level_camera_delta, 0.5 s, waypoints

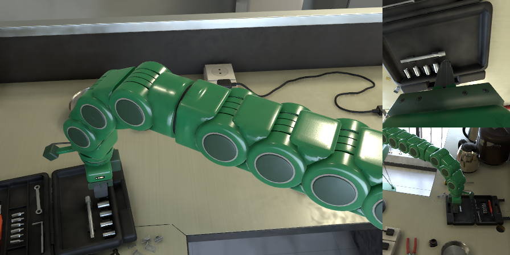R -199 726 579, -8 100 3, -27 -6 96, 0. Camera 759, 0 68 74, 100 0 0

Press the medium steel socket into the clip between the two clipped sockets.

R503486498500500499540
